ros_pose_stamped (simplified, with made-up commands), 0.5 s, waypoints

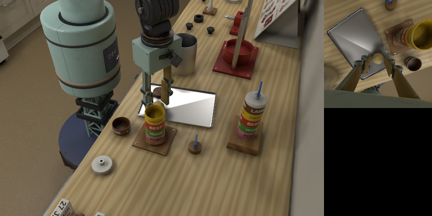R 445 -269 40, 0 0 -100, -51 -86 0, 54. Camera 702 -941 734, -24 66 -71, 94 34 1
pose: {position: {x: 0.4449, y: -0.2695, z: 0.0397}, orientation: {x: 0.965, y: -0.264, z: -0.001, w: 0.001}}
gripper: {position: 0.0540}

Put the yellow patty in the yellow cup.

pose: {position: {x: 0.4448, y: -0.2695, z: 0.0447}, orientation: {x: 0.965, y: -0.263, z: 0.000, w: 0.001}}
gripper: {position: 0.0401}
